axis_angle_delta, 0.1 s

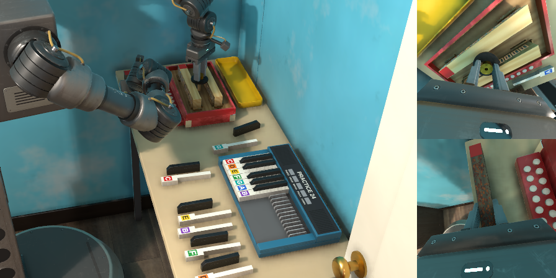R 423 200 30, 9 64 -76, 99 -14 0, 28. L 636 135 103, 0 0 -100, -82 -57 0, 27. Base. Camera -70 -1461 1223, 33 71 -62, 92 -40 4

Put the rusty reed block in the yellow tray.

right position: 0.0 0.0 0.0; gripper: 0.0
left position: -0.1 0.0 0.0; rotation: 0.03 0.03 -1.00 0.4; gripper: 4.4
base: 0.0 0.0 0.0
